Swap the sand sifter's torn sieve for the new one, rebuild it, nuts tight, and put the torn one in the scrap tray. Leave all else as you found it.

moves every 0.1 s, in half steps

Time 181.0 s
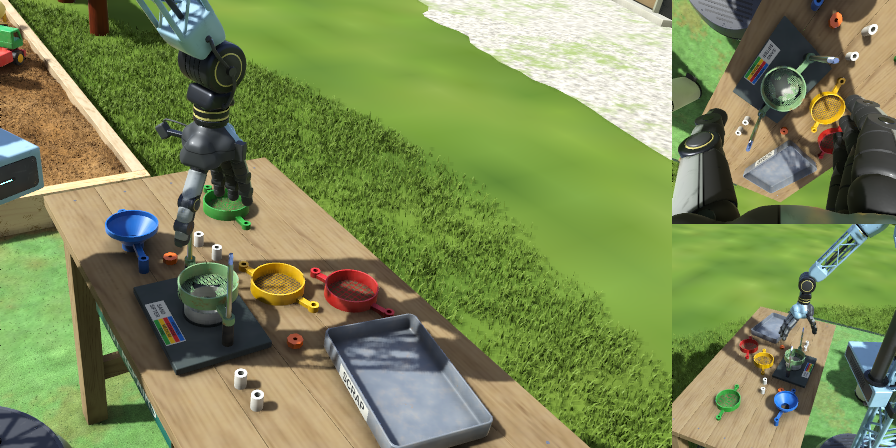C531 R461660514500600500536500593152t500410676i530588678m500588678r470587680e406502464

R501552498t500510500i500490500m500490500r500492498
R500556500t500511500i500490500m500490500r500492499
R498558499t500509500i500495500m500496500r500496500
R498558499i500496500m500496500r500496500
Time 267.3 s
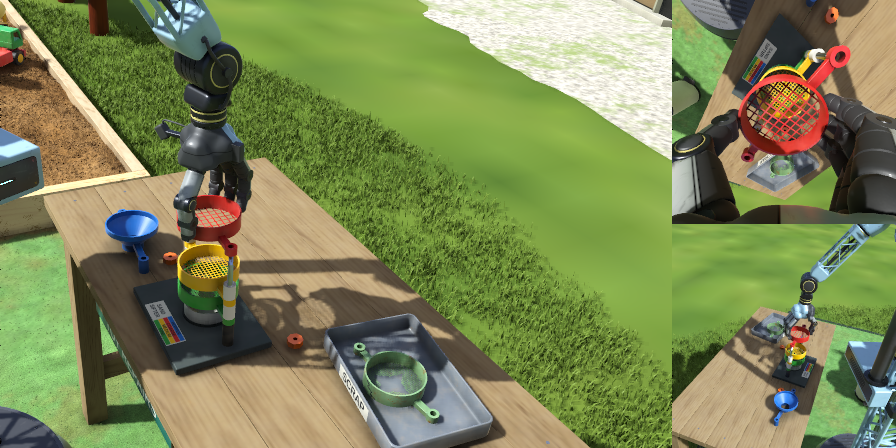C531 R461660514503600502541497591108t500433676i530558678m500564678r470557678e404501463

R500510500
R500510500
R500506500
hold
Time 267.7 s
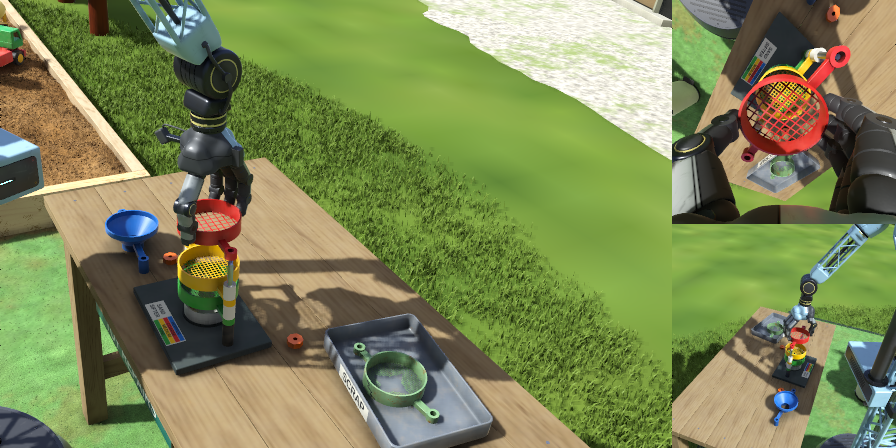C531 R462661514503600502541497591108t500433676i530558678m500564678r470557678e405502464

hold
hold
R500524500
R500548500
R500562500
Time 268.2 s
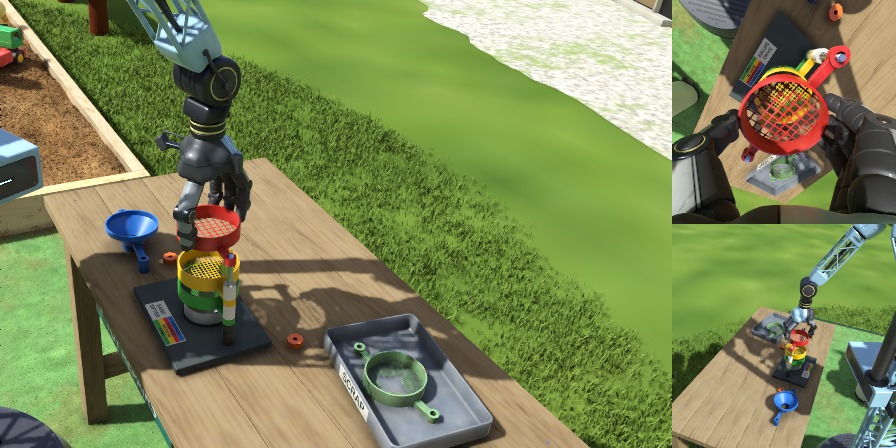C531 R462666514503600502541497591108t500433676i530558678m500564678r470557678e409504465

R500560500
R498544499
R500524500
R498508499
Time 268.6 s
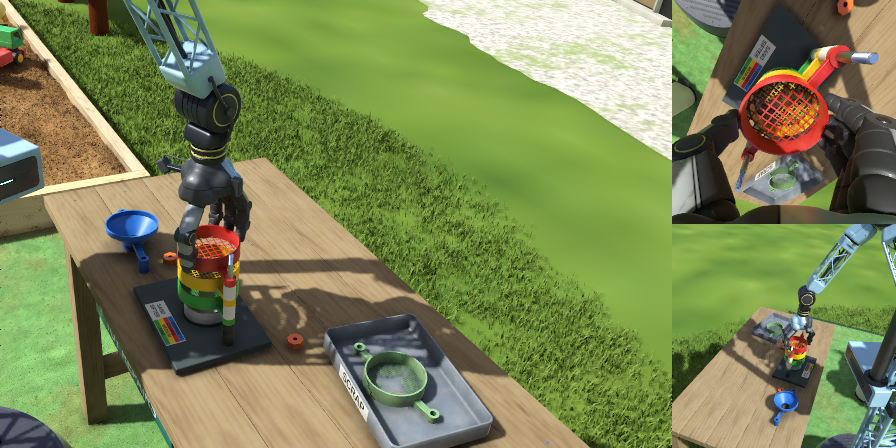C531 R462676514502600502541497591108t500433676i530558678m500564678r470557678e416509468

hold
R500502500
hold
Rt500517501i500493500m500488501r500493500
R500502500500498500500t500506500i500498500m500496500r500498500
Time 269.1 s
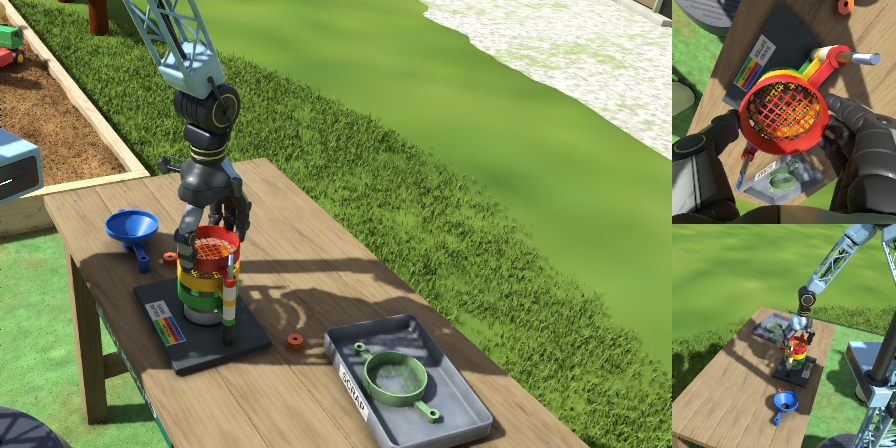C531 R462676514503600502541497591108t500433676i530558678m500564678r470557678e416509468

Rt500499500i500501500m500501500r500501500
hold
R498500499t500499500i500501500m500501500r500501500
Ri500501500r500501500
Rt500498500i500503500m500503500r500503500
Rt500495500i500510500m500507500r500510500
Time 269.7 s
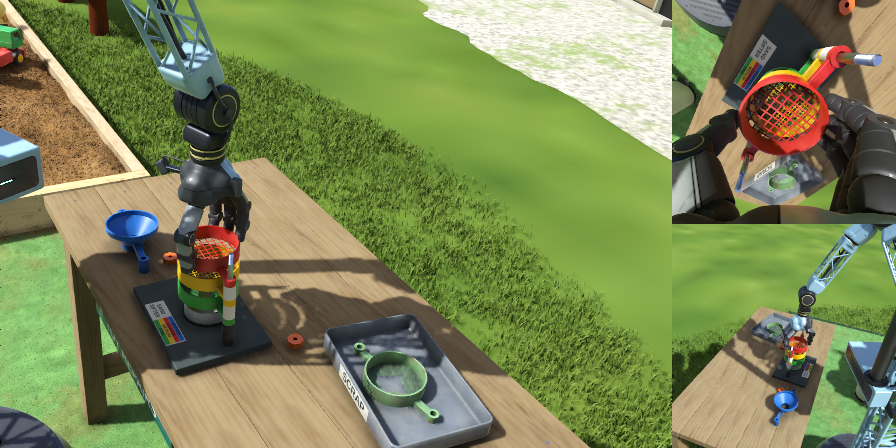C531 R462676514503600502540497592113t500430676i530560678m500567678r470559678e416509468

Rt500492500i500512500m500509500r500513500
Rt500494500i500510500r500512500
Rt500497500m500503500
Rm500499500
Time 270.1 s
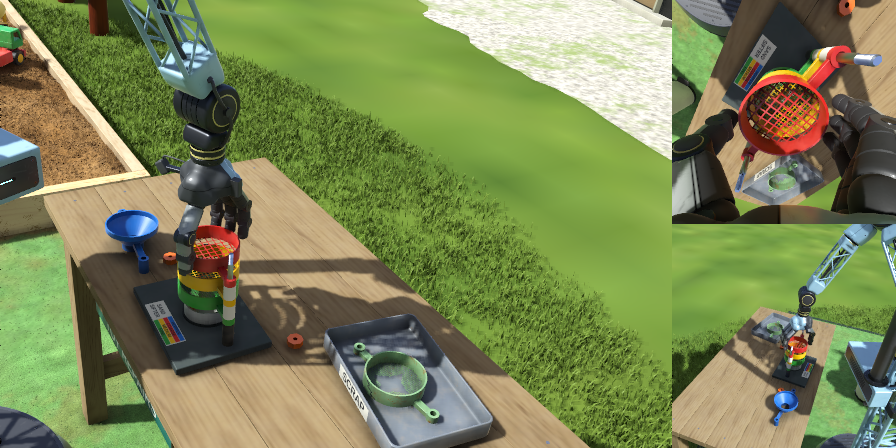C531 R462676514503600502540497592127t500424676i530572678m500575678r470572678e416509468

R500496500t500502500i500500499m500497500r500499500
R500476500t500501500r500499500
R499456502
R489448511
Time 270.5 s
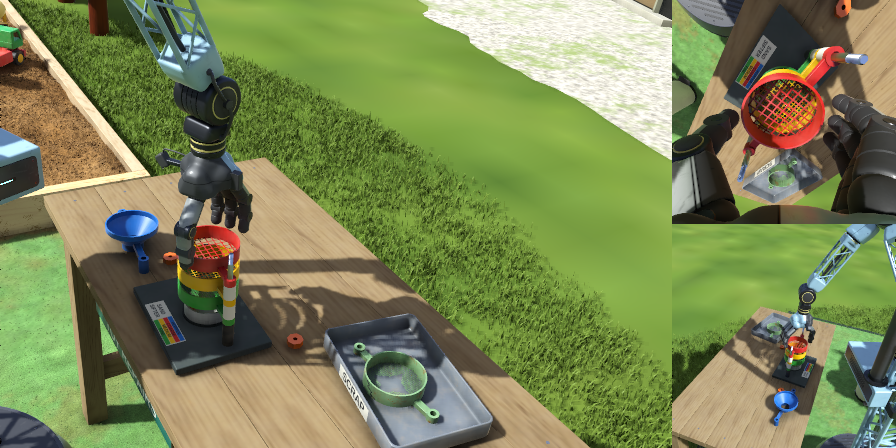C531 R462673514503600502540497592124t500426676i530572678m500573678r470572678e412507467

R476456524
R457484548
R441514566499500502500e500498546
R434530575
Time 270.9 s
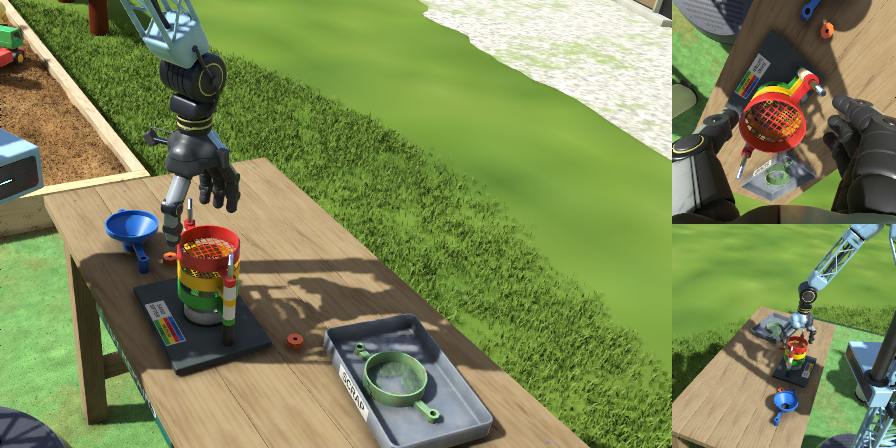C531 R453668523503600502540497592124t500425676i530572678m500572678r470572678e408503472

R431532575
R428530576500502503500
R429530574
R432532577
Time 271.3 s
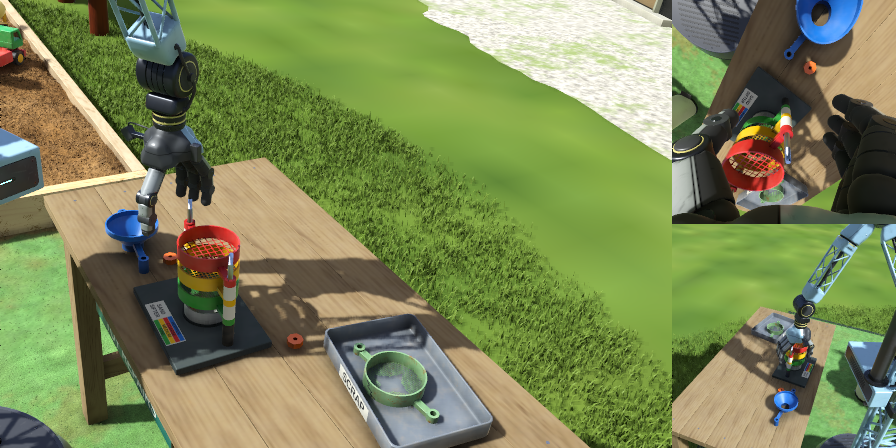C531 R438675540501600501541499591124t500425676i530572678m500572678r470572678e409505488

R431532575
R431530575500500500500
R431530575499500502500
R431534575
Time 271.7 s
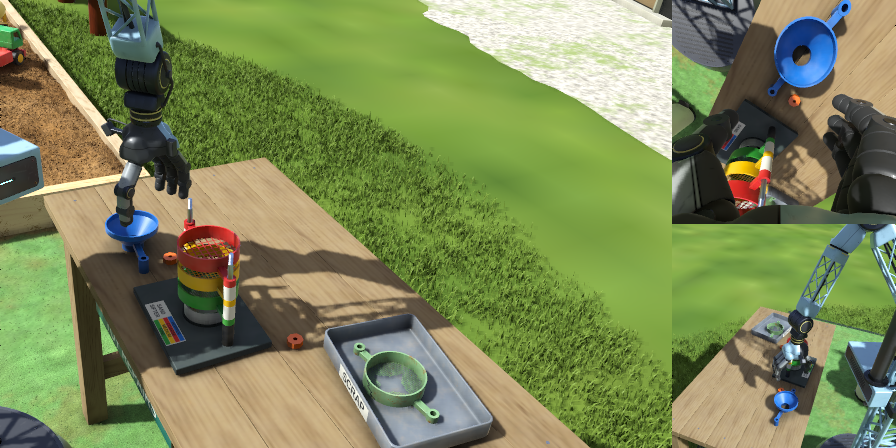C531 R423681556501600500541499591124t500425676i530572678m500572678r470572678e407508507

R433538572
R446550559
R461562543
R479560524
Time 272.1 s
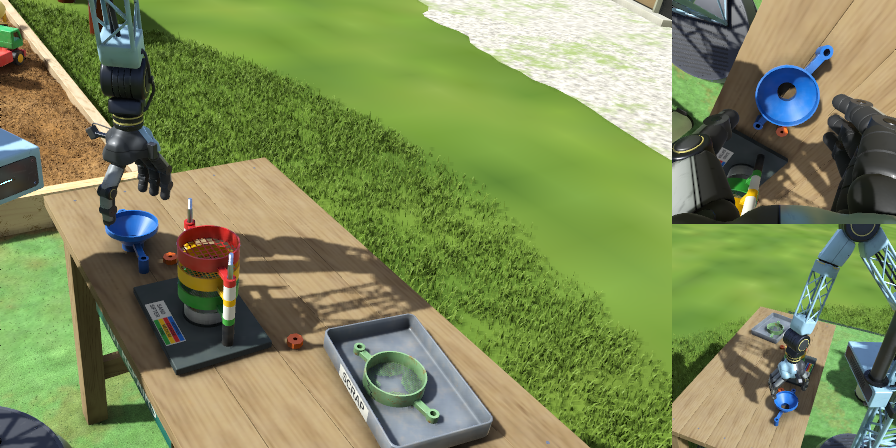C531 R411692569500600500541500591124t500425676i530572678m500572678r470572678e405515527

R490546510
R497524500
hold
hold
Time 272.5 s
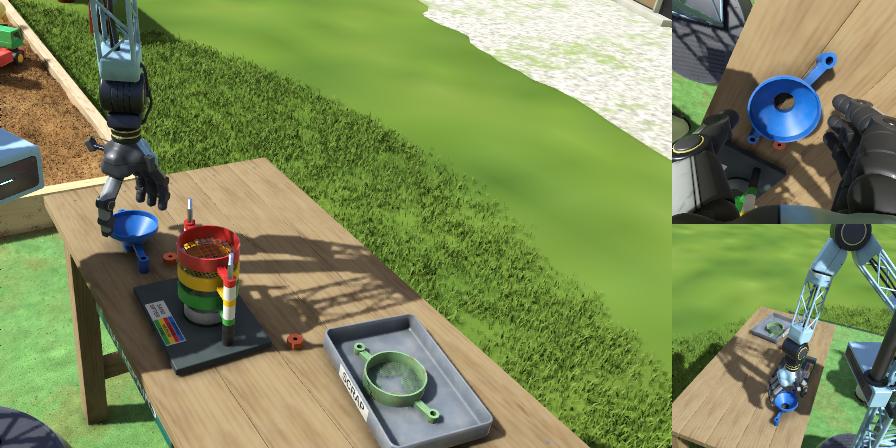C531 R410699570500600500541500591124t500425676i530572678m500572678r470572678e405520534

hold
hold
R503516500
R503532500500502500500t500501500i500497500m500497500r500499500
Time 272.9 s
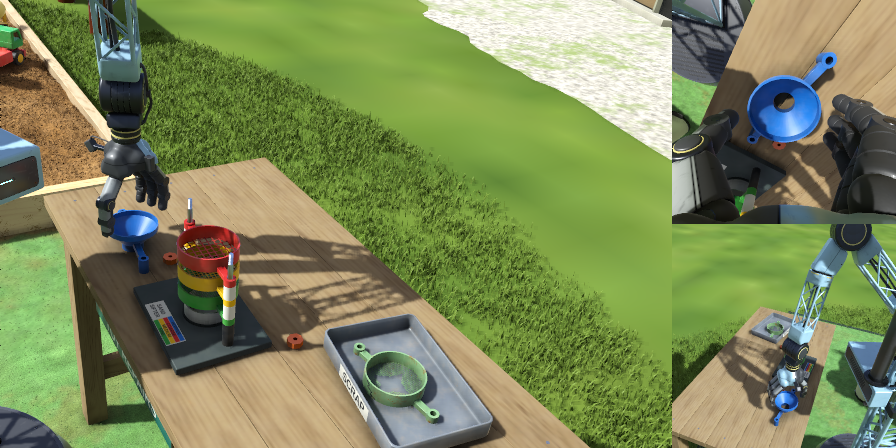C531 R410700570500600500541500591124t500425676i530572678m500572678r470572678e405520535

R503534500t500505500i500493500m500494500r500495500
R500526500500500500500t500508500i500490500m500491500r500492500
Rt500511500i500489501m500489501r500489500
R500504500t500509500i500488501m500488501r500489500
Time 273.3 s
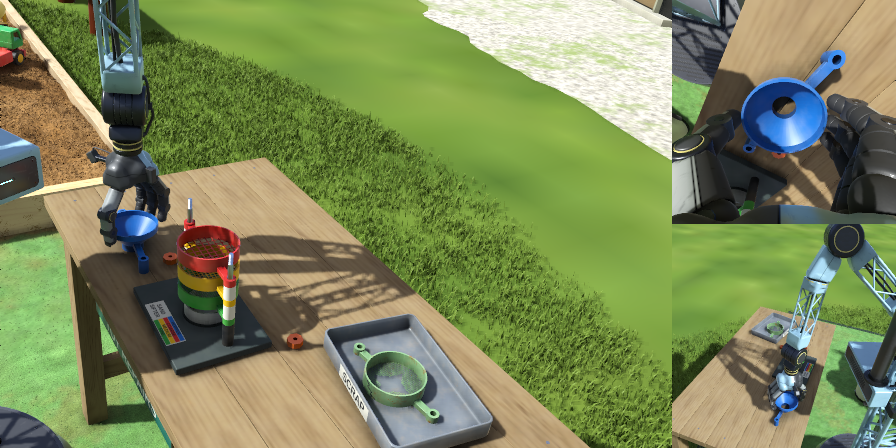C531 R410706570500600500542500591109t500432676i530563678m500564678r470565678e406525539

Rt500502500i500494500m500500501r500488500
Rt500495500i500495500m500501500r500495500
Rt500495500i500501500r500495500
Rt500507501i500497500m500496500r500499500
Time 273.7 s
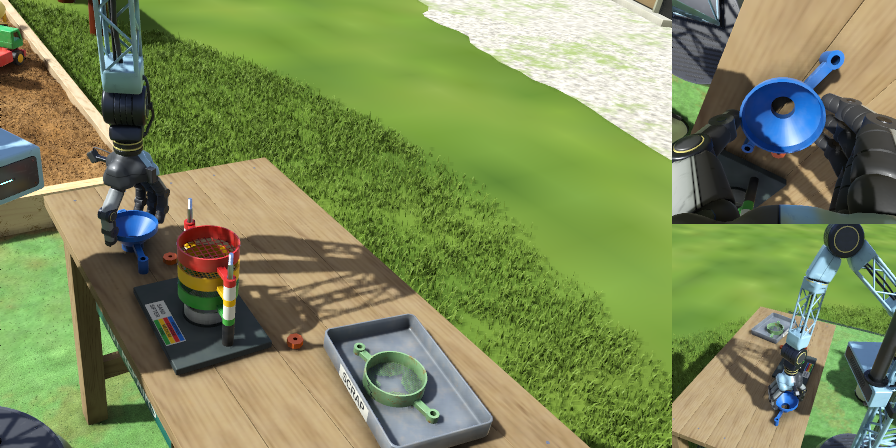C531 R410706570500600500542500591111t500430676i530557678m500564678r470556678e406525539

R498498499t500519501i500491500m500490500r500492500
R498490499t500527500i500487500m500486500r500489500
R500476500t500523499m500486500r500488499
R500446500t500523499i500486499m500485500r500487499
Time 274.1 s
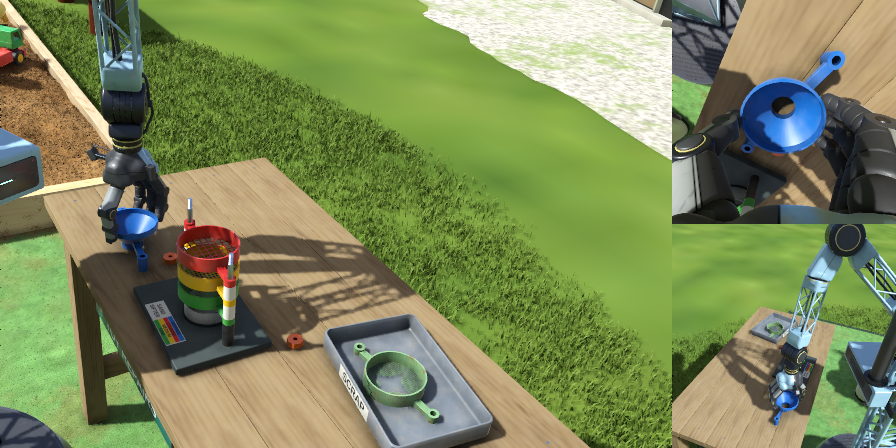C531 R410703570500600500542500591105t500434676i530555678m500563678r470555678e405523538

R501416498
R501394498e494436401
R502388497i500487499
R509388489
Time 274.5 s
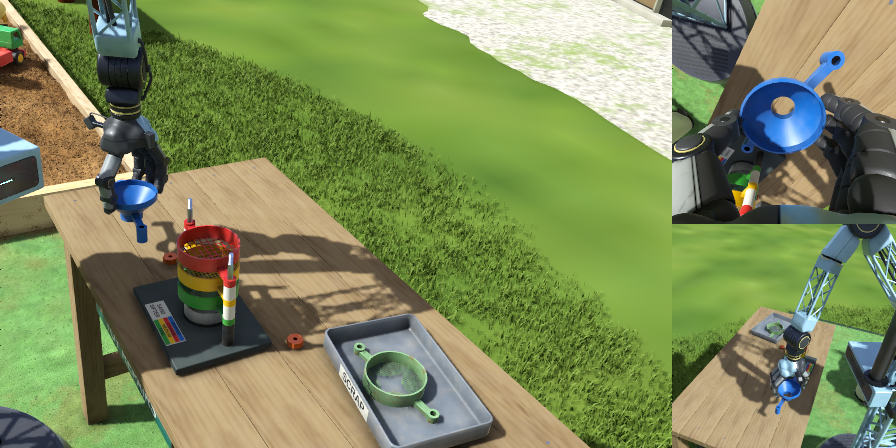C531 R411683570501600500542499591105t500434676i530555678m500562678r470554678e402510519

R518390481
R533398467e457446413
R547408456e456454420
R559424444499498502500e468466421
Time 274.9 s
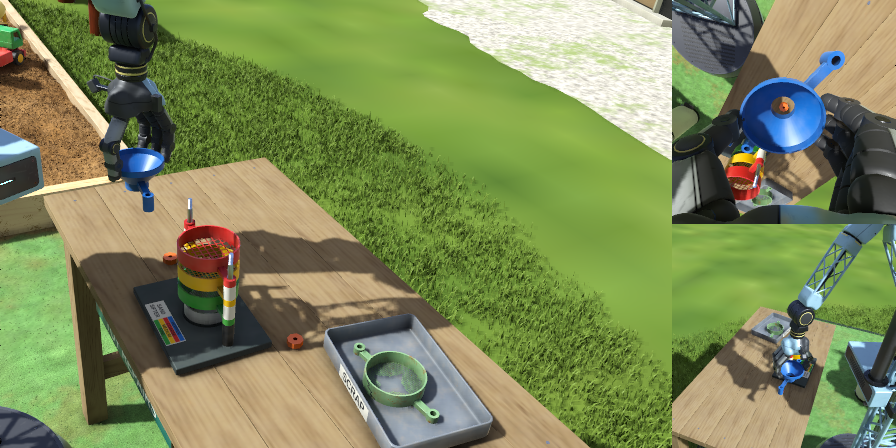C531 R417661564501600500542499591105t500434676i530555678m500562678r470554678e393497500

R569440432499496502500e481476427
R573456425
R578464424500498500500
R580470423
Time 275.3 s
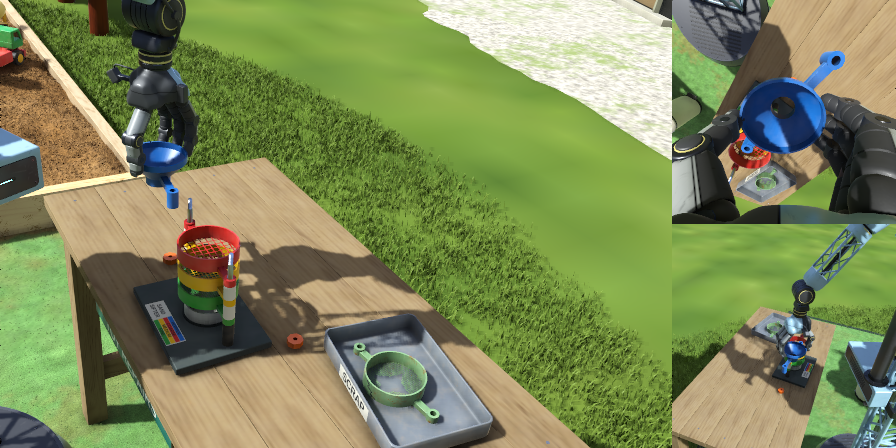C531 R433650549500600501539499592105t500434676i530555678m500562678r470554678e390493485

R580472423500498500500
R579472422498496499500
R578472424
R571482429498498499500
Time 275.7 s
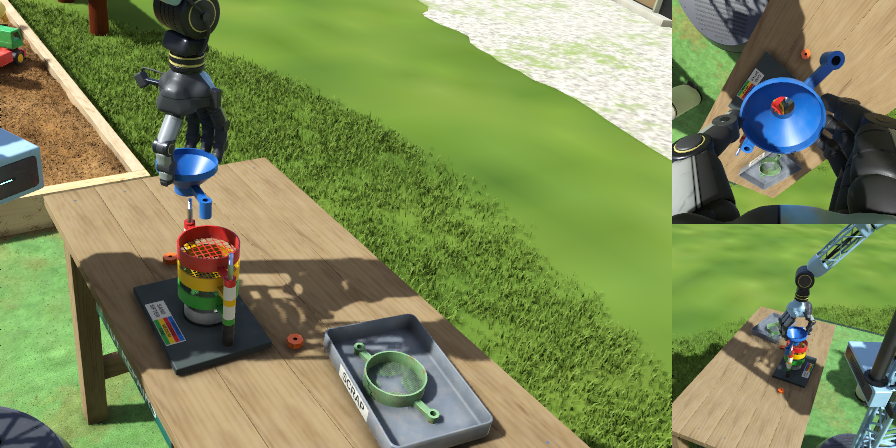C531 R450644532501600501537499593105t500434676i530555678m500562678r470554678e390493475

R561494438
R540514462
R518526484
R502520497
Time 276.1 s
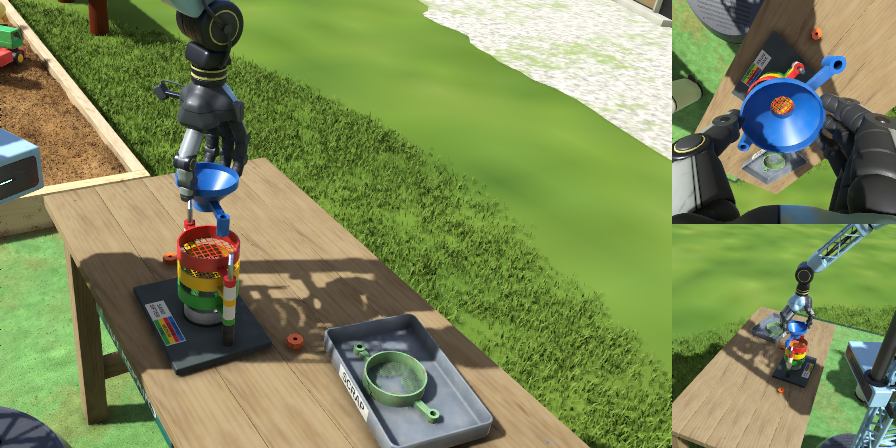C531 R459646523500600500537499593104t500434676i530554678m500562678r470554678e395495471

R500506500
hold
hold
hold
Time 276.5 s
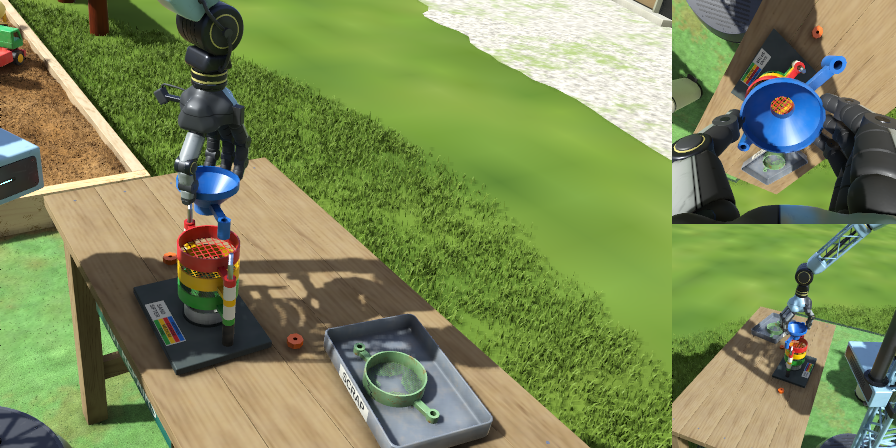C531 R459647523501600500537500593104t500434676i530554678m500562678r470554678e395495471

hold
hold
R503502480503496500500
R506504459504494498500
R509508453504496498500
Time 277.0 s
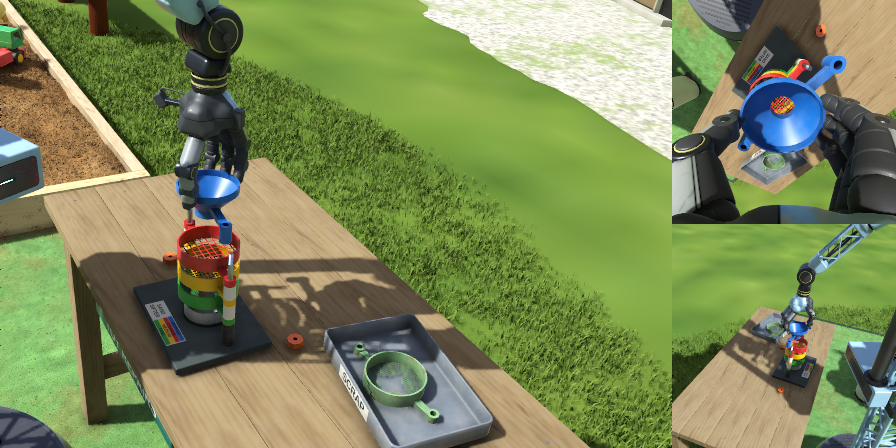C531 R460648519501600502535498594104t500434676i530554678m500562678r470554678e395495468

R507512465504498498500
R505514481501498498500
R501512493
R498510499
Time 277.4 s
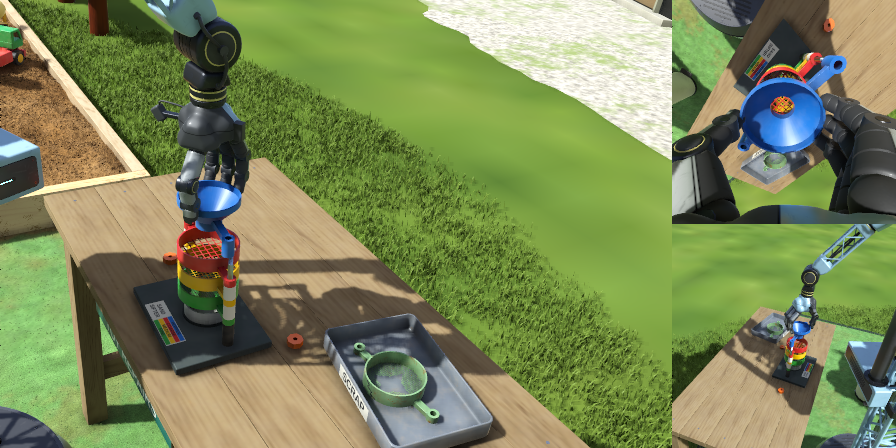C531 R461650514503600503533496594104t500434676i530554678m500562678r470554678e395496466

R499512502
hold
hold
R498500499
R498490499
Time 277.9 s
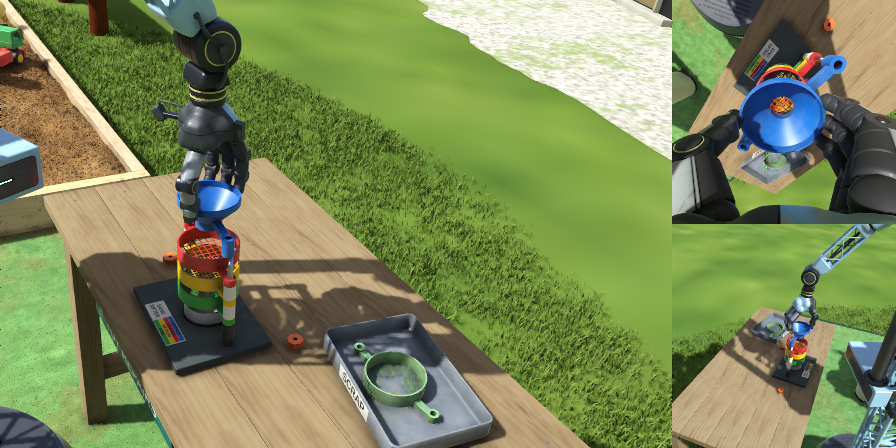C531 R461650514503600503533496594104t500434675i530553678m500561678r470554678e395496466

R497490500
hold
R500498500
hold
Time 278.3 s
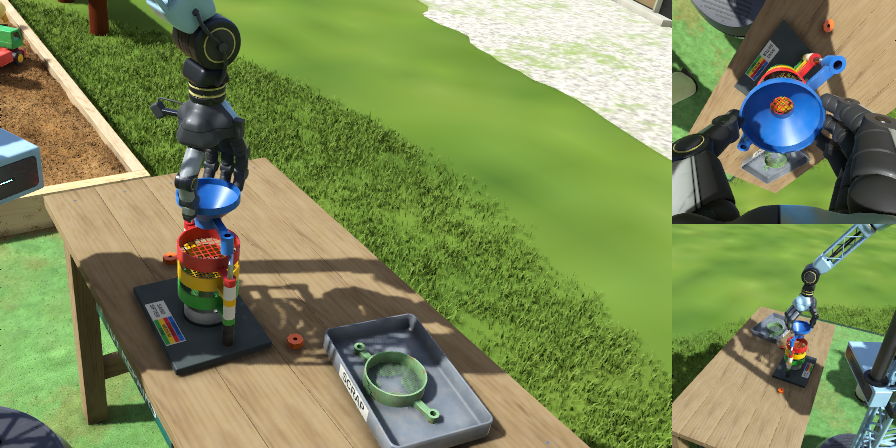C531 R461649514502600503533496594104t500434675i530553678m500561678r470554678e394495466

hold
hold
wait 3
R495494519500498500500
R490490538500496500500
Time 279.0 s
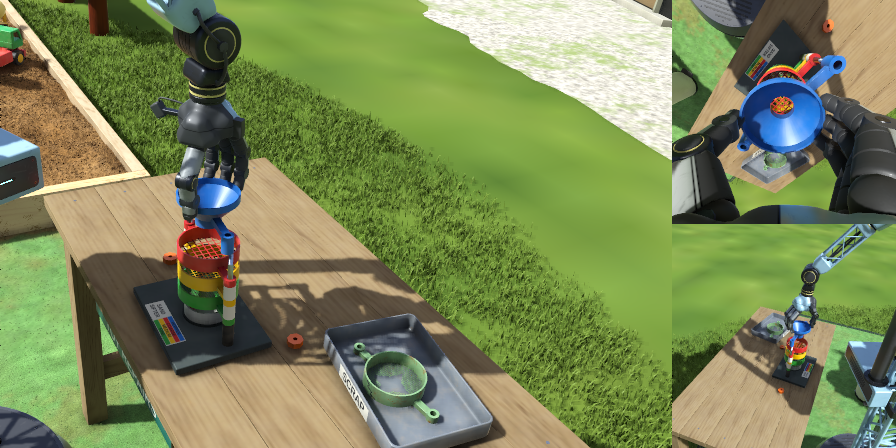C531 R461648515502600503533496594104t500434675i530553678m500561678r470554678e394495466

R488490544501496498500
R489492537501496498500
R492494519
hold
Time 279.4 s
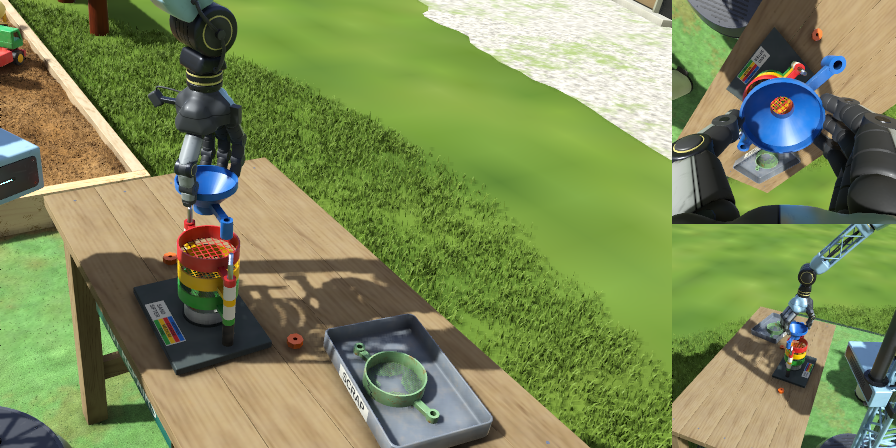C531 R458647523503600503530496595104t500434675i530553678m500561678r470554678e394495469

R500500500
hold
hold
hold
hold
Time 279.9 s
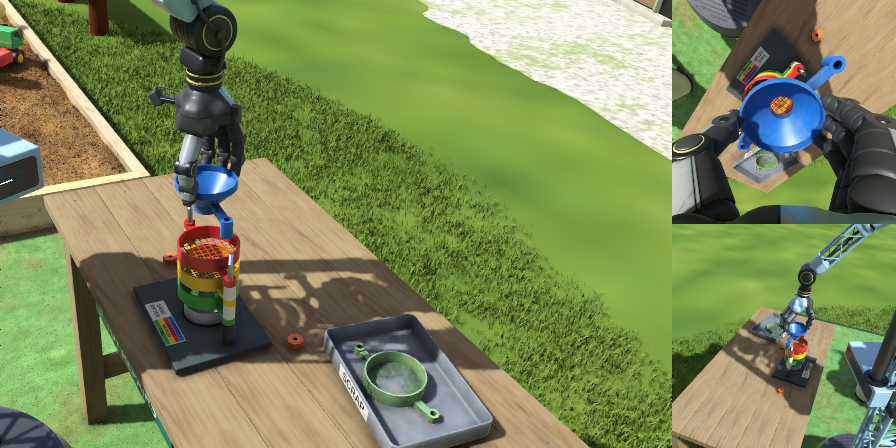C531 R459647523503600504530496595104t500434675i530553678m500561678r470554678e394495469

R504500485500498500500
R508502473
R510502465499498502500
R510502465499496502500
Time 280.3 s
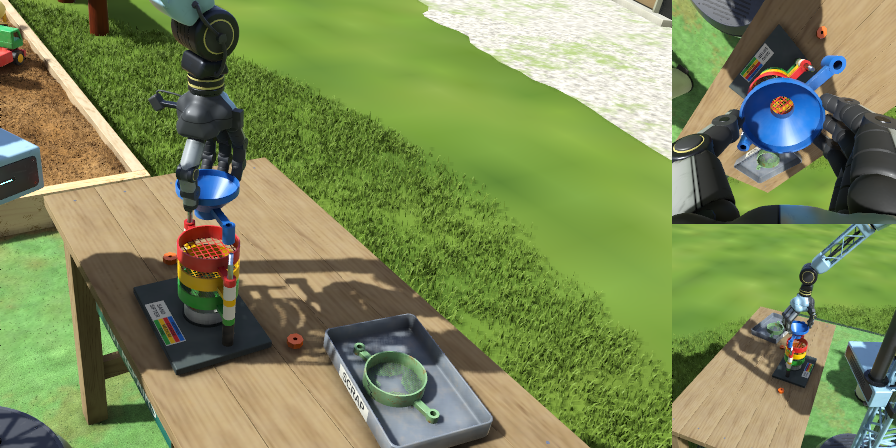C531 R460647518502600503529496596104t500434675i530553678m500561678r470554678e394495467

R508508473
R504514482
R502514491
R500512497
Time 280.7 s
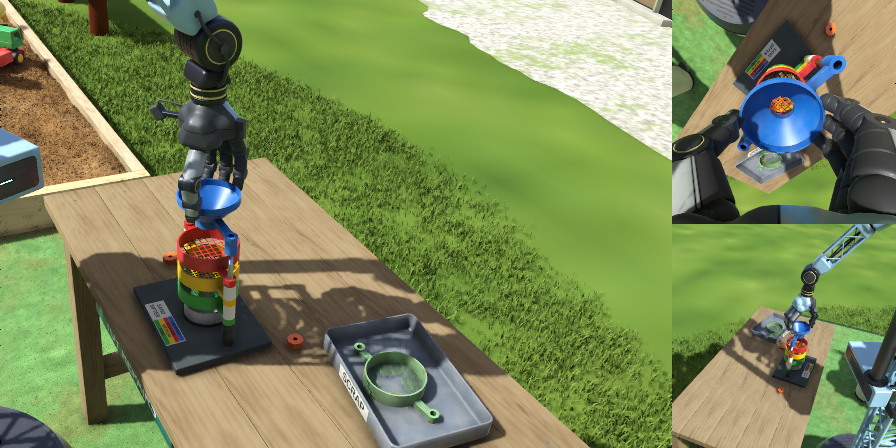C531 R461650514502600503528496596104t500434675i530553678m500561678r470554678e396496465

R498510499
R499510502
hold
hold
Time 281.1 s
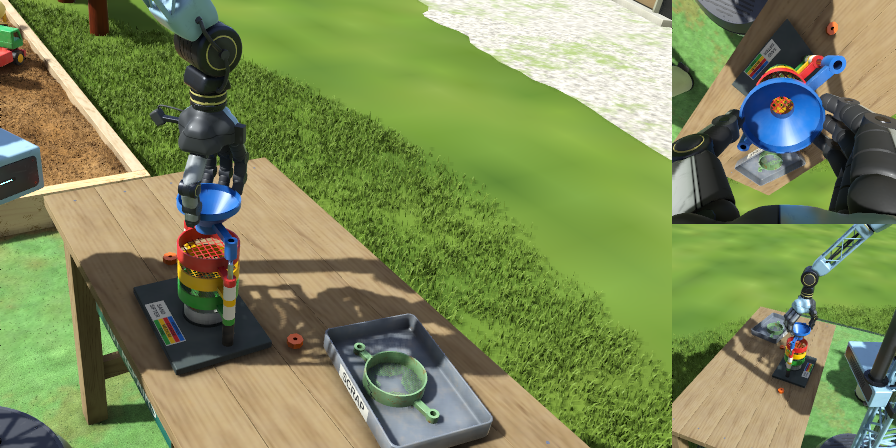C531 R461652514502600503528496596104t500434675i530553678m500561678r470554678e397497465

hold
R498518499
R500538500
R500548500
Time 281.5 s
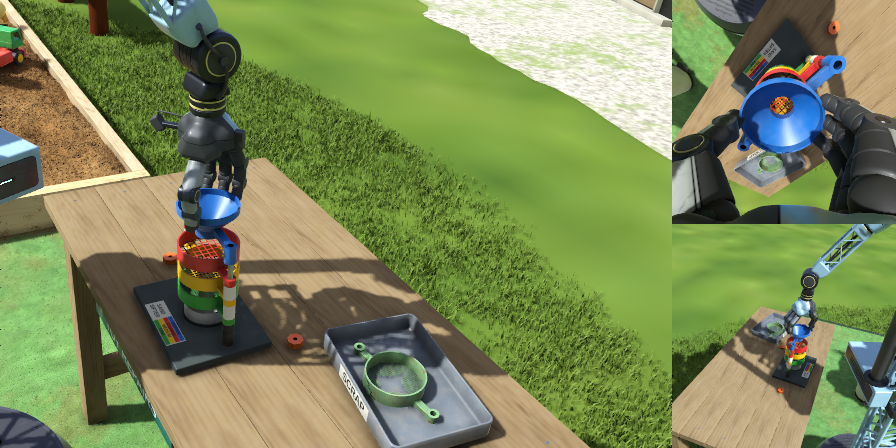C531 R461656514502600503528496596104t500434675i530553678m500561678r470554678e400498466

R500546500
R498534499
R498520499
hold
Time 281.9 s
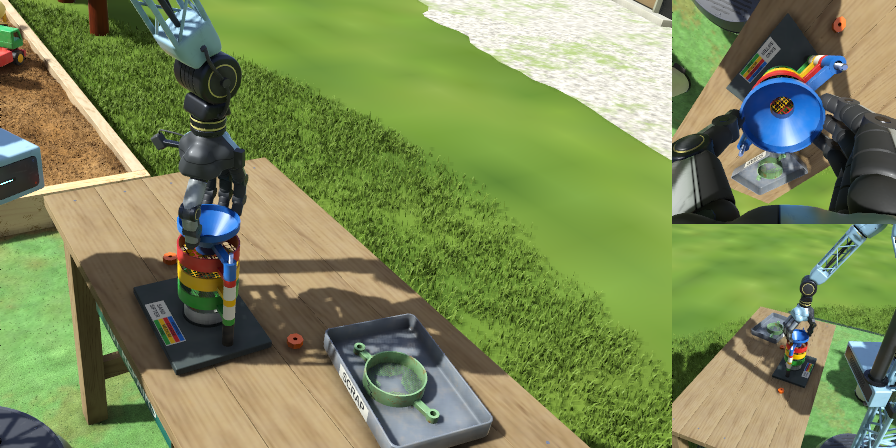C531 R461663514502600503528496596104t500434675i530553678m500561678r470554678e405502467

hold
R498504499t500517501i500496501m500489501r500495500
Rt500508504i500513503m500499503r500510502
Rt500489504i500531501m500509503r500531501
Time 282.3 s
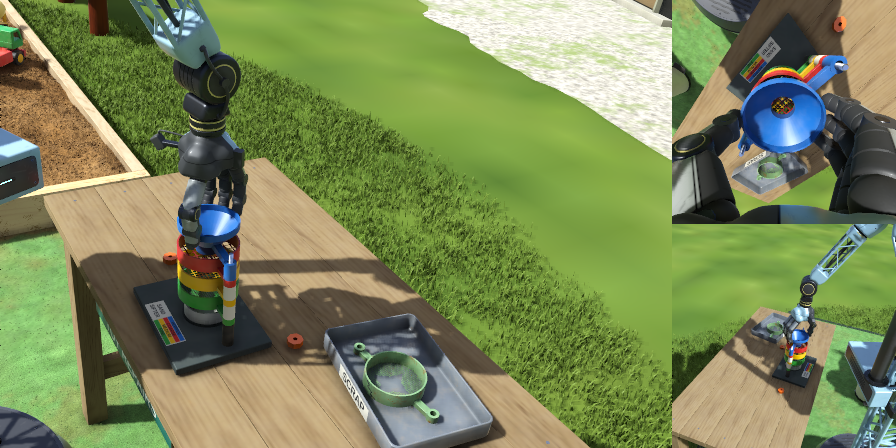C531 R461663514502600503528496596106t500435677i530560680m500564679r470559679e405502467

Rt500474500i500557487m500523501r500557487
Rt500476499i500550484m500525498r500552484
Ri500534484r500536484
R500498500t500492498i500519487r500521486
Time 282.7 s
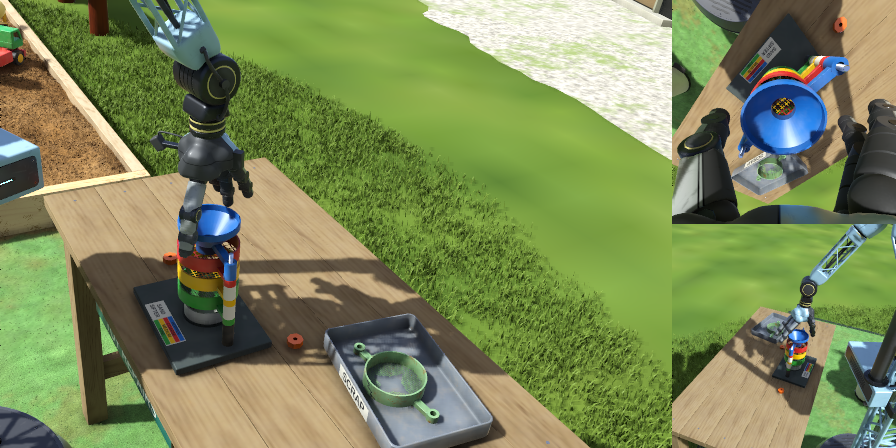C531 R461664514502600503528496596152t500411677i530615665m500589678r470616664e406502467

Ri500512490
Ri500508493m500501500
R500488500t500502499m500496500
R500470500t500507500m500492500r500501499
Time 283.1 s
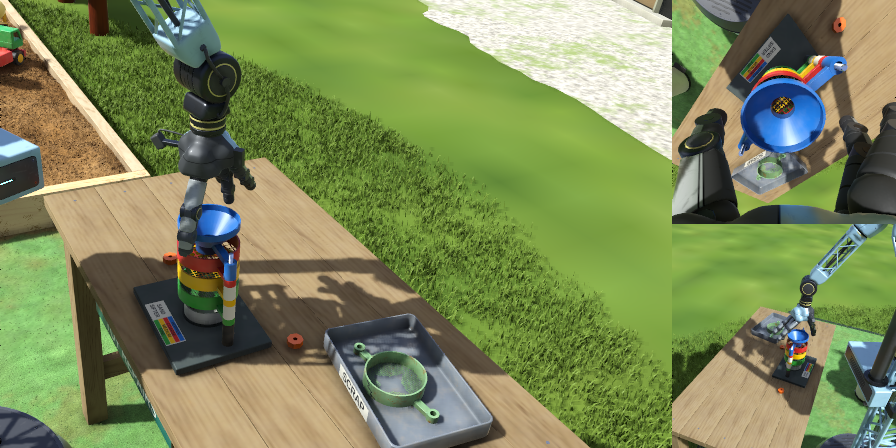C531 R461662514502600503528496596152t500410676i530624657m500588678r470624658e405502467

R501460498t500510500m500489500
R507458498t500510500m500490500
R515468494t500510500m500490500
R525482491500504500500t500508500m500490500
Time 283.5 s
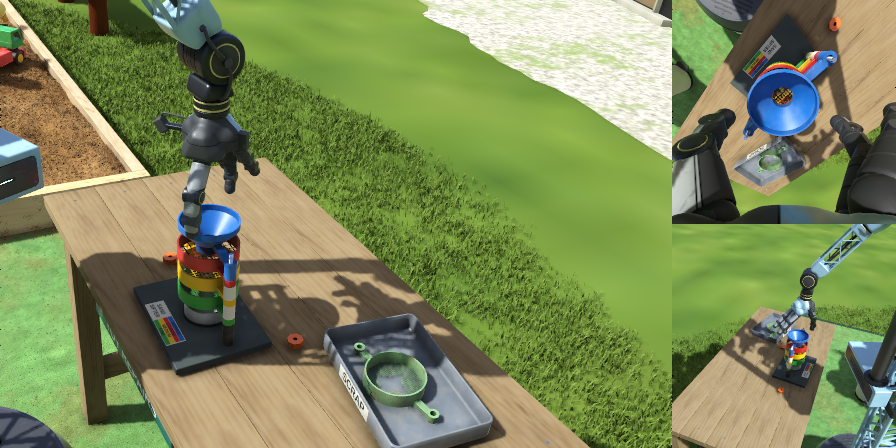C531 R463654513502600503528496596130t500422676i530624657m500575678r470625657e400498465

R534496489499506502500t500507500m500489500
R543506488499506502500t500506500m500489500
R547512486499506502500t500506499m500489500
R546514483500506500500t500507499m500489500
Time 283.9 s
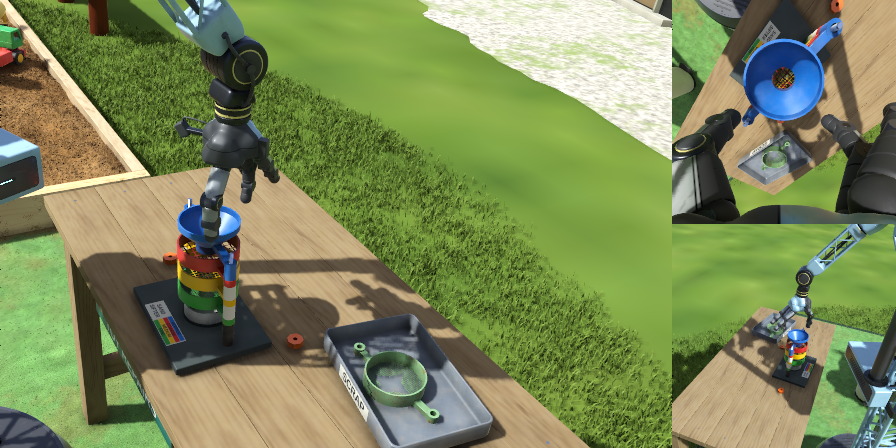C531 R473655511501600502533497594109t500429676i530624657m500562678r470625657e405502464

R546512483500506500500t500508499m500488500
R548512484500506500500t500508500m500488500
R548514484498506499500t500509500m500488500
R545514484497506500500t500509500m500489500
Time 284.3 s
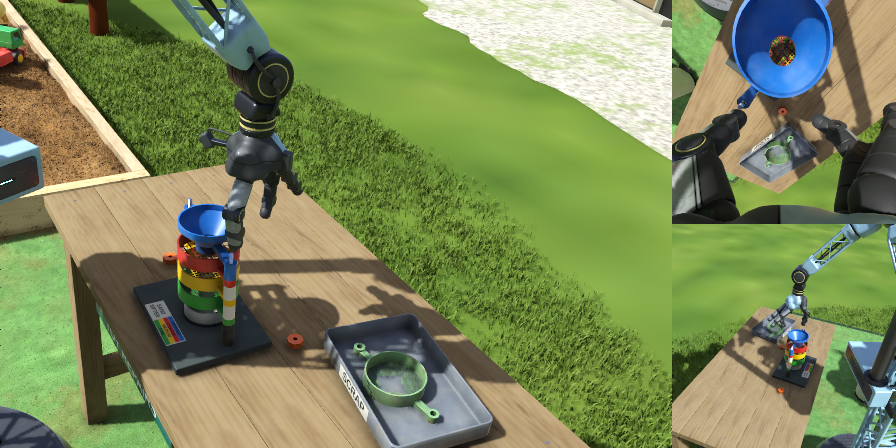C531 R483658507501600502537498593087t500438676i530624657m500548678r470625657e412507463

R544514486499506502500t500509500m500495500
R543516488500506500500t500509500m500495500
R539518485498506499500t500509500m500496500
R535518487498506499500t500510500
